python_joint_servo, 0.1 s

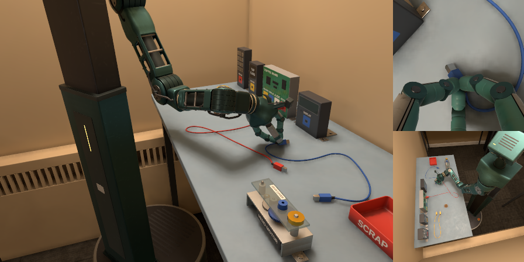R joints 99 27 76 69 -81 95, 166 -533 29, 44 -33 -84, -84 19 -51, 2, tips 0 -6 150, 8 4 151, -12 7 151. Torso joints 677. Base. Camera -589 -867 461, 67 60 -44, 64 -77 -6
arm.servo_j([1.736, 0.471, 1.320, 1.203, -1.418, 1.655])
arm.gripper.move(0.002)
arm.move_thumb(0.000, -0.006, 0.150)
arm.move_index(0.008, 0.004, 0.151)
arm.move_middle(-0.012, 0.007, 0.151)
torso.move(0.677)
base.move(0.000, 0.000, 0.000)

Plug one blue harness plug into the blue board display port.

arm.servo_j([1.736, 0.478, 1.372, 1.196, -1.439, 1.711])
arm.gripper.move(0.000)
arm.move_thumb(0.000, -0.005, 0.150)
arm.move_index(0.004, 0.002, 0.149)
arm.move_middle(-0.008, 0.005, 0.149)
